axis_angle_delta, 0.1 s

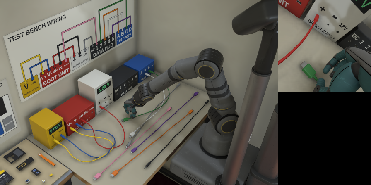R 464 88 19, -3 6 -100, 94 -33 -5, 6, tips 15 27 91, 15 53 92, 6 37 62. Base. Camera -228 942 995, 48 -64 -61, -79 -61 2

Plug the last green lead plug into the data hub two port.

position: 0.2 0.4 -2.0; rotation: 0.10 -0.11 0.99 0.8; gripper: 0.6; thumb: 0.0 0.0 0.0; index: 0.0 0.1 0.0; middle: 0.0 0.0 0.0
base: 0.0 0.0 0.0
